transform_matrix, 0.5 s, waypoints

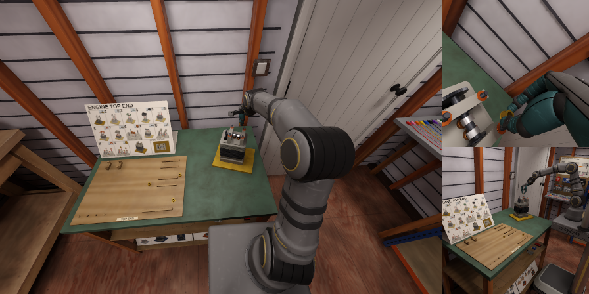R 577 23 260, -1 0 -100, 100 -1 -1, 2, tips 13 30 104, 13 51 106, 6 38 53. Base. Camera 17 154 746, 65 -4 -76, -6 -100 0
matrix: 0.009 1.000 -0.010 0.577 1.000 -0.008 0.004 0.023 0.004 -0.010 -1.000 0.260; gripper: 0.002; thumb: 0.013 0.030 0.104; index: 0.013 0.051 0.106; middle: 0.006 0.038 0.053
base: 0.000 0.000 0.000

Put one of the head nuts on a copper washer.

matrix: 0.029 1.000 -0.008 0.582 1.000 -0.029 0.002 0.007 0.002 -0.008 -1.000 0.248; gripper: 0.000; thumb: 0.014 0.040 0.102; index: 0.015 0.040 0.102
